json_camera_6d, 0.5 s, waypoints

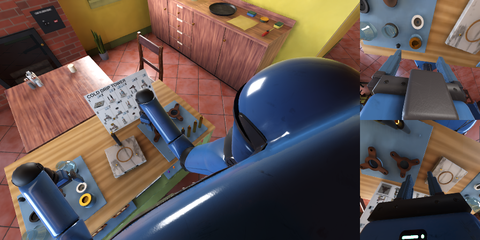R -150 28 840, -1 55 83, -34 78 -52, 38. L -490 299 692, 0 55 83, 77 -54 35, 94. Base. Head -40 56. Camera 964, 0 -55 -83
{"right": {"position": [-0.150, 0.028, 0.840], "rotation": [0.941, 0.289, -0.179, -0.339, 0.781, -0.524], "gripper": 0.038}, "left": {"position": [-0.490, 0.299, 0.692], "rotation": [-0.641, -0.640, 0.423, 0.767, -0.535, 0.354], "gripper": 0.094}, "base": [0.000, 0.000, 0.000], "head": [-0.696, 0.984]}

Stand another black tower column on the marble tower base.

{"right": {"position": [-0.022, 0.065, 0.871], "rotation": [0.982, -0.159, 0.105, 0.191, 0.819, -0.541], "gripper": 0.038}, "left": {"position": [-0.490, 0.299, 0.692], "rotation": [-0.641, -0.640, 0.422, 0.767, -0.535, 0.354], "gripper": 0.094}, "base": [0.000, 0.000, 0.000], "head": [-0.696, 0.984]}
